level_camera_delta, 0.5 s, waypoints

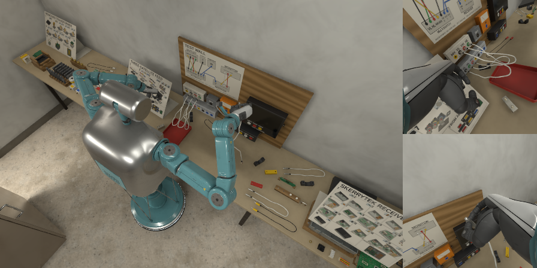R 179 815 675, -5 55 83, 99 -10 13, 0, tips 18 36 106, 19 56 107, 6 45 62. L -308 1219 1038, 12 97 -23, -88 -1 -47, 10, tips 18 -29 106, 17 -66 108, 7 -43 74. Base. Camera 1418, 0 84 54, 100 -1 0

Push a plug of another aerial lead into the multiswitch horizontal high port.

R499500500500500500500t503516492i504482486m500500500 L499500500500500500501t500500500i500500500m500500500 B501485500
